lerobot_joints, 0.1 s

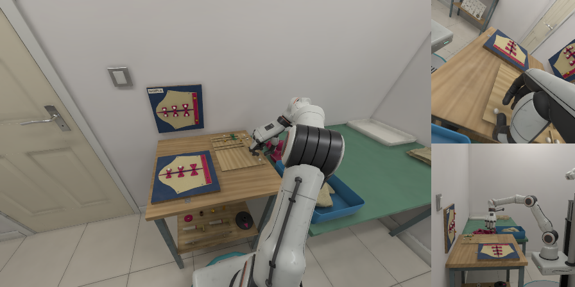R joints 38 28 76 -9 119 -162, 535 -241 39, -1 1 -100, 15 99 1, 10, tips 24 44 155, 25 90 156, 9 62 105, -14 57 94, -30 55 84. Torso joints 271. Base. Head -14 37. Camera 26 134 553, 78 -19 -60, -24 -97 0
{"j1.pos": 38.3, "j2.pos": 27.7, "j3.pos": 75.6, "j4.pos": -8.6, "j5.pos": 119.1, "j6.pos": -162.0, "grip.pos": 7, "thumb_x.pos": 24.1, "thumb_y.pos": 44.4, "thumb_z.pos": 154.6, "index_x.pos": 24.7, "index_y.pos": 89.7, "index_z.pos": 156.4, "middle_x.pos": 8.9, "middle_y.pos": 61.9, "middle_z.pos": 105.2, "ring_x.pos": -13.9, "ring_y.pos": 56.8, "ring_z.pos": 94.2, "little_x.pos": -29.9, "little_y.pos": 55.1, "little_z.pos": 84.4, "t1.pos": 271.2, "forward.pos": 0.0, "left.pos": 0.0, "turn_left.pos": 0.0, "pan.pos": -13.6, "tilt.pos": 36.6}

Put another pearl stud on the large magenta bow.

{"j1.pos": 38.3, "j2.pos": 27.6, "j3.pos": 75.8, "j4.pos": -8.6, "j5.pos": 118.4, "j6.pos": -161.9, "grip.pos": 7, "thumb_x.pos": 24.2, "thumb_y.pos": 44.3, "thumb_z.pos": 154.6, "index_x.pos": 24.9, "index_y.pos": 89.6, "index_z.pos": 156.2, "middle_x.pos": 8.8, "middle_y.pos": 62.0, "middle_z.pos": 105.4, "ring_x.pos": -14.0, "ring_y.pos": 56.9, "ring_z.pos": 94.1, "little_x.pos": -29.9, "little_y.pos": 55.6, "little_z.pos": 84.2, "t1.pos": 271.3, "forward.pos": 0.0, "left.pos": 0.1, "turn_left.pos": 0.0, "pan.pos": -13.6, "tilt.pos": 36.6}
